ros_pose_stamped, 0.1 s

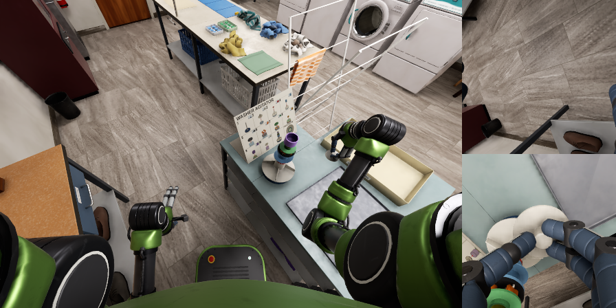R 490 -445 303, 0 -1 -100, -100 -7 0, 6, tips 0 -11 145, 12 11 146, -12 13 147. L 316 224 193, 64 0 -77, -77 1 -64, 126, tips 0 75 145, 12 -74 147, -12 -74 147. Base. Camera 102 -3 915, 54 -1 -84, -3 -100 0
right_pose: {position: {x: 0.4900, y: -0.4446, z: 0.3030}, orientation: {x: 0.730, y: -0.684, z: 0.004, w: 0.003}}
right_gripper: {position: 0.0062}
right_thumb: {thumb_x: 0.0000, thumb_y: -0.0112, thumb_z: 0.1452}
right_index: {index_x: 0.0115, index_y: 0.0110, index_z: 0.1460}
right_middle: {middle_x: -0.0115, middle_y: 0.0132, middle_z: 0.1469}
left_pose: {position: {x: 0.3164, y: 0.2240, z: 0.1926}, orientation: {x: -0.661, y: 0.669, z: -0.241, w: 0.240}}
left_gripper: {position: 0.1261}
left_thumb: {thumb_x: 0.0000, thumb_y: 0.0752, thumb_z: 0.1454}
left_index: {index_x: 0.0115, index_y: -0.0741, index_z: 0.1465}
left_middle: {middle_x: -0.0115, middle_y: -0.0741, middle_z: 0.1465}
base: {forward: 0.0000, left: 0.0000, turn_left: 0.000}

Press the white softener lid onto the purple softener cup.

right_pose: {position: {x: 0.5276, y: -0.3651, z: 0.3401}, orientation: {x: 0.792, y: -0.611, z: 0.000, w: 0.000}}
right_gripper: {position: 0.0000}
right_thumb: {thumb_x: 0.0000, thumb_y: 0.0006, thumb_z: 0.1402}
right_index: {index_x: 0.0115, index_y: 0.0024, index_z: 0.1422}
right_middle: {middle_x: -0.0115, middle_y: 0.0016, middle_z: 0.1427}
left_pose: {position: {x: 0.3162, y: 0.2238, z: 0.1927}, orientation: {x: -0.661, y: 0.669, z: -0.241, w: 0.239}}
base: {forward: -0.0001, left: 0.0000, turn_left: 0.000}
